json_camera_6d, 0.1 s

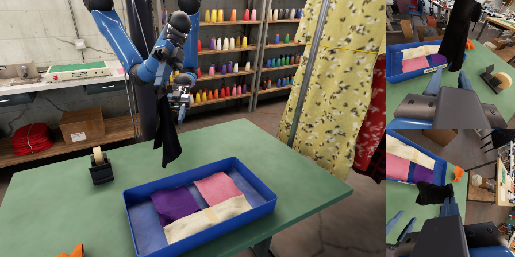R -99 -134 641, -24 94 -25, -51 -34 -79, 2. L -74 -32 799, -13 78 -61, -99 -6 13, 41. Base. Camera 548, -1 -87 -49
{"right": {"position": [-0.099, -0.134, 0.641], "rotation": [0.825, 0.063, -0.562, -0.511, -0.341, -0.789], "gripper": 0.002}, "left": {"position": [-0.074, -0.032, 0.799], "rotation": [-0.066, -0.623, -0.779, -0.990, -0.060, 0.131], "gripper": 0.041}, "base": [0.000, 0.000, 0.000]}

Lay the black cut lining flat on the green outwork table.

{"right": {"position": [-0.099, -0.134, 0.641], "rotation": [0.826, 0.061, -0.561, -0.511, -0.341, -0.789], "gripper": 0.003}, "left": {"position": [-0.074, -0.031, 0.797], "rotation": [-0.058, -0.627, -0.777, -0.991, -0.055, 0.119], "gripper": 0.041}, "base": [0.000, 0.000, 0.000]}
